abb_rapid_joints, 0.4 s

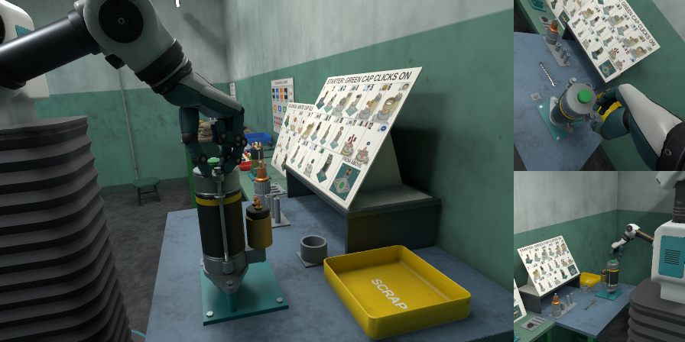R joints 20 57 90 73 -76 -28, 483 -492 252, 1 -2 -100, 88 48 0, 18, tips 15 32 124, 25 65 125, 6 64 125, -10 41 60, -22 40 55. Torso joints 446. Base. Camera 460 -959 361, 17 95 -25, 98 -20 -7
MoveAbsJ [19.9,57.1,89.8,72.9,-76.2,-28.3], vmax, fine, tool0;
g_MoveTo 17.9;
Set_thumb [14.9,31.6,124.2];
Set_index [24.7,65.0,124.8];
Set_middle [6.3,64.2,124.7];
Set_ring [-9.8,41.4,60.4];
Set_little [-21.6,40.4,54.9];
Set_torso [445.6];
Set_base [0.0,0.0,0.0];

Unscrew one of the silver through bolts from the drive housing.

MoveAbsJ [10.4,54.3,103.8,41.8,-72.9,22.9], vmax, fine, tool0;
g_MoveTo 16.7;
Set_thumb [15.1,31.2,124.3];
Set_index [23.7,63.0,124.8];
Set_middle [6.3,62.5,125.7];
Set_ring [-9.8,40.4,65.4];
Set_little [-21.2,39.3,59.6];
Set_base [0.0,0.1,0.0];
